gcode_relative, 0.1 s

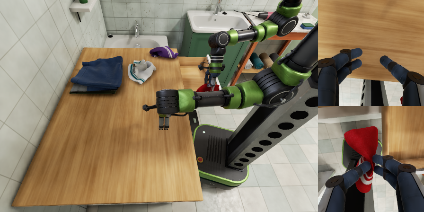R 280 -17 936, 1 -5 -100, 31 -95 5, 3, tips 0 -9 145, 12 11 147, -12 11 147. L 458 308 943, 0 0 -100, 34 -94 0, 32, tips 0 25 146, 12 -24 147, -12 -24 147. Base. Camera 380 705 1564, 15 -60 -78, -96 -28 3

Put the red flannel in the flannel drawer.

T1 G91 G1 X0.2 Y-0.4 Z-7.6 A0.3 B0.1 C0.0 S0.0
T2 G91 G1 X0.0 Y0.0 Z0.0 A0.0 B0.0 C0.0 S32.0
